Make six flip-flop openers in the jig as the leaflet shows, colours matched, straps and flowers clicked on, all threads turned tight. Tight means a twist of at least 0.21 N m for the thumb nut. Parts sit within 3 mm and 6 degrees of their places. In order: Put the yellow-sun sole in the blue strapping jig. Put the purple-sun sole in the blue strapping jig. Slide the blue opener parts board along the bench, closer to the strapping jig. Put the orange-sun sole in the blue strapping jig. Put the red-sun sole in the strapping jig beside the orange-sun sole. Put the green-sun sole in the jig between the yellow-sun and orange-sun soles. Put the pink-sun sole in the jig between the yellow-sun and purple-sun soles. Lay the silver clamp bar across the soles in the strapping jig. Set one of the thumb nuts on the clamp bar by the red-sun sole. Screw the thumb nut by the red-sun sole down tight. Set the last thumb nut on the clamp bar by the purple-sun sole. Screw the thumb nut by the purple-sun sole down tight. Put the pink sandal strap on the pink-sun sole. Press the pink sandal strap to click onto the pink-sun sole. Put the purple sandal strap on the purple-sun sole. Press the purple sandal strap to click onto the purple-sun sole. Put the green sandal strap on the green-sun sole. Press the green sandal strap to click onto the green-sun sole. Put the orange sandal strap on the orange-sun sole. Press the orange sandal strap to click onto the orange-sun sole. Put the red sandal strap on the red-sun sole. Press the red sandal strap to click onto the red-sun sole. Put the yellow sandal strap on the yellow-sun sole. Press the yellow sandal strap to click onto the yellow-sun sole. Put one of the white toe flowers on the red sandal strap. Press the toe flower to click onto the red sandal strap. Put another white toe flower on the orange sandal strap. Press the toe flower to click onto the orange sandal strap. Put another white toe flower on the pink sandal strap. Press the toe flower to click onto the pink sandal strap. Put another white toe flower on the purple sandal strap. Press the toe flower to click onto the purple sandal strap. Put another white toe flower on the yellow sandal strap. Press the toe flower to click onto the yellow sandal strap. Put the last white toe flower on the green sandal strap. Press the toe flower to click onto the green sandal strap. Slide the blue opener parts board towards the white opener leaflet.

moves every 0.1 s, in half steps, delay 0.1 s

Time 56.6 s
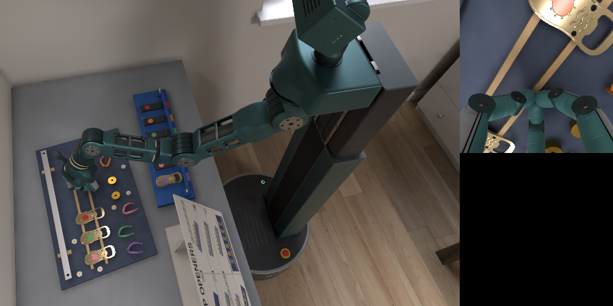C561 R408782366500600499589501545000t500489650i506504650m496502649e488739379

R493506556502508500500
R493506558502508500500
R491506556502506498500
R491506556502506498500
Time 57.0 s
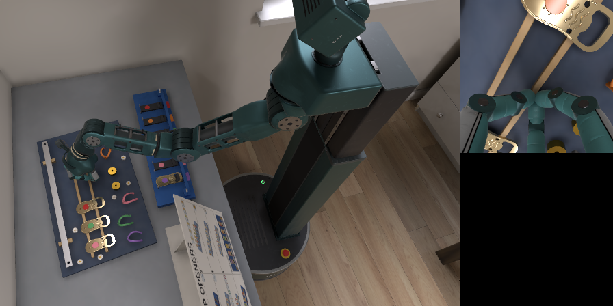C561 R407782375499600499592501540000t500490650i506504649m496502649e488739383

R491506556502506498500
R493506556502506500500
R493506554504506500500
R495506550
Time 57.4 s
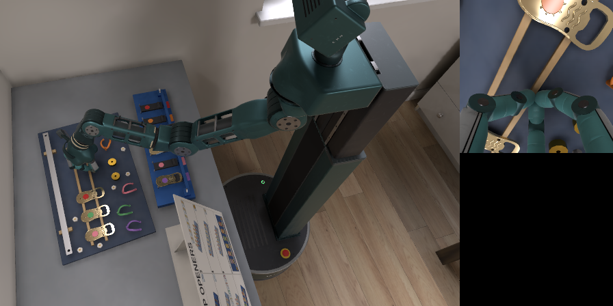C561 R405782383500600499593501537000t500490650i506504649m496502649e487737388

R498506532502504498500
R500506514
R502506506t500513492i484491487m514492488
R504506506t500500499i499500498m499501499
